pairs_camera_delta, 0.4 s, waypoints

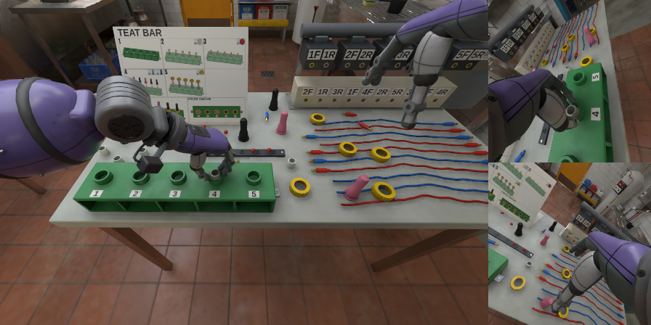R 227 -104 298, 0 64 77, 0 -77 64, 96, tips 15 -12 123, 23 106 124, 6 106 125, -10 40 66. L -66 22 439, 0 64 77, -87 37 -31, 26, tips 15 -24 124, 24 -67 125, 6 -64 124, -10 -42 57. Base. Head 0 50. Camera 1244, 0 -64 -76

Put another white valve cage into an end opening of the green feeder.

R: position x=+0 y=+0 z=+0 thumb thumb_x=+0 thumb_y=+0 thumb_z=+0 index index_x=-1 index_y=+0 index_z=+0 middle middle_x=+0 middle_y=+0 middle_z=+0 ring ring_x=+0 ring_y=+0 ring_z=+0 | L: position x=-19 y=-20 z=-13 rotation rx=-0.4 ry=-3.7 rz=-4.4 grip=+7 thumb thumb_x=+0 thumb_y=+2 thumb_z=+1 index index_x=+0 index_y=-3 index_z=+0 middle middle_x=+0 middle_y=-7 middle_z=+2 ring ring_x=+0 ring_y=+2 ring_z=+9 | base forward=+0 left=+0 turn_left=+0.0
